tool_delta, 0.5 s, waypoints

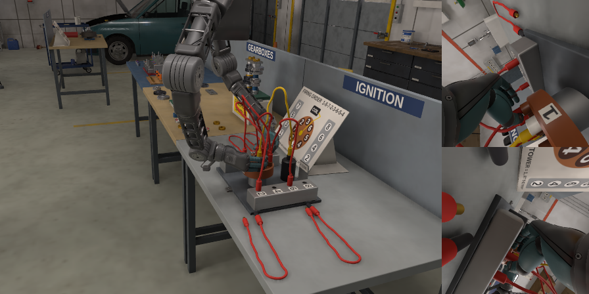R 175 613 1429, -65 13 -75, 76 0 -65, 29, tips 15 25 124, 21 69 125, 4 69 125, -12 69 122. L 154 572 1218, 88 13 46, -46 -5 89, 25, tips 15 -27 124, 21 -67 125, 4 -67 125, -12 -67 121. Base. Camera 1500, 1 39 92, 100 -2 0

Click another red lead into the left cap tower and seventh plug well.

R485493460509518515500t500500500i500500500m500500500r500500500 L494544442498508498499t500500500i500499500m500500500r500500500 B500500500
